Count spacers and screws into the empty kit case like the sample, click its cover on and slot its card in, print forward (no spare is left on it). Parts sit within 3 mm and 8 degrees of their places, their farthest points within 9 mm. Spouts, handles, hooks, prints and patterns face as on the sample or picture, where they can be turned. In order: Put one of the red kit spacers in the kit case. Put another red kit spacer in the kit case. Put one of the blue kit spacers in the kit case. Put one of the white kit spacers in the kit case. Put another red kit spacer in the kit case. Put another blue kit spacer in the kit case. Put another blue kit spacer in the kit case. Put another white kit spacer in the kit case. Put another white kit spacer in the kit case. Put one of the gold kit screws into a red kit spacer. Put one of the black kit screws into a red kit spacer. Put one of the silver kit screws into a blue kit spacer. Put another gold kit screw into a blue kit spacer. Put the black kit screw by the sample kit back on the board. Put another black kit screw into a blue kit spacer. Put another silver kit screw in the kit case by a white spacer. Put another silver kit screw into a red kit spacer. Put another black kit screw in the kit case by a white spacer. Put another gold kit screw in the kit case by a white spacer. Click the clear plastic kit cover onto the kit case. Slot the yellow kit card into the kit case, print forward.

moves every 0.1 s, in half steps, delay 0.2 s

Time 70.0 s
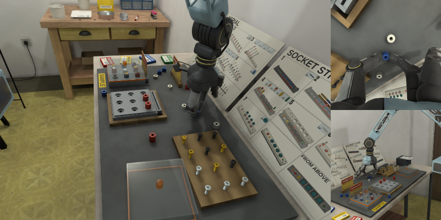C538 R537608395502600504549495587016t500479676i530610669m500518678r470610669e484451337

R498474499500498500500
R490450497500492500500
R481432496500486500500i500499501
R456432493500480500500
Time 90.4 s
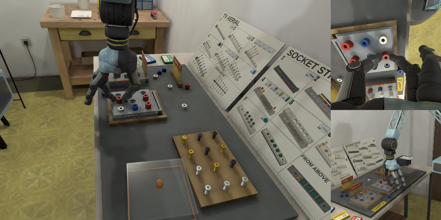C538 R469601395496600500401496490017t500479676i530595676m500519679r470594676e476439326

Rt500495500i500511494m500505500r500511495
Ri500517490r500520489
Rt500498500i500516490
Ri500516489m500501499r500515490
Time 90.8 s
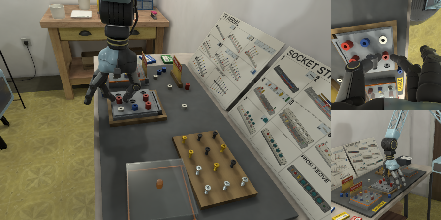C538 R469601395496600500401496490025t500475676i530604672m500523679r470604671e476439326

Ri500513490m500500499r500512491
Ri500510492r500510493
R501496498t500499500i500506495m500501500r500506495
R500486500r500503497
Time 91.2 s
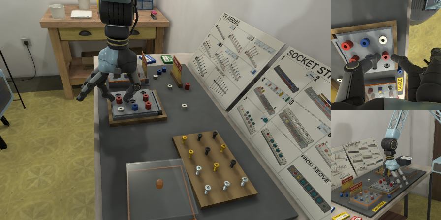C538 R469601395496600500401496490026t500474676i530621660m500524678r470621660e476439326

R495474504500498500500
R478472522500486500500
R463478541500476500500
R449488556500470500500r500501500
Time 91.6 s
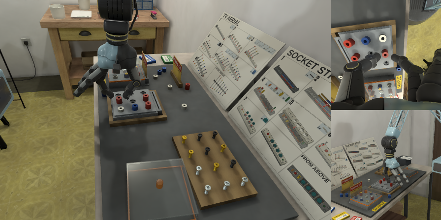C538 R467596397496600500401496485028t500474676i530624657m500524678r470624657e475437325

R446496559500466500500
R450504554500468500500
R458508545500474500500
R467514534500478500500
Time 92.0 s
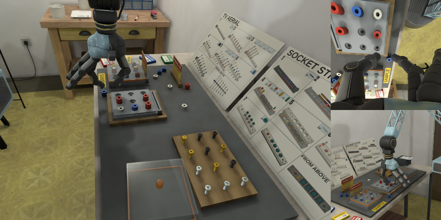C538 R456595409496600498407496462028t500473676i530624657m500524678r470625657e474441333

R477518524502482501500
R487520515502488501500
R492518509500492500500
R495514504
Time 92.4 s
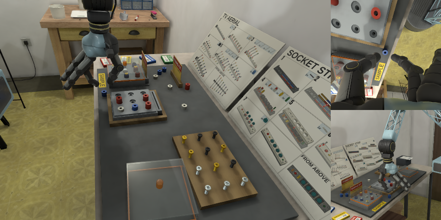C538 R451599415496600498414495450028t500473676i530624657m500524678r470625657e476445340

R499510502
R501504498
hold
hold
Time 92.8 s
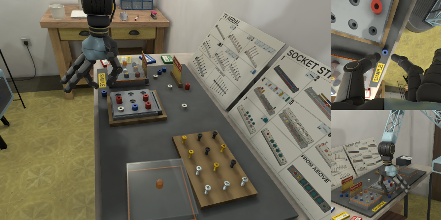C538 R450601416496600497414495449028t500473676i530624657m500524678r470625657e476447342

R500500500
R500502500
R500508500
R503516499
R503522499
